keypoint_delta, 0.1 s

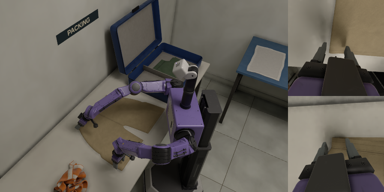R -385 1493 1196, -51 84 18, 33 0 94, 60. L -83 1497 893, -5 100 3, 57 0 82, 60. Base. Camera 1535, 4 70 71, 100 -5 0

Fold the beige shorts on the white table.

R498515499497498501498499501 L501514501501500500501500500 B500500500
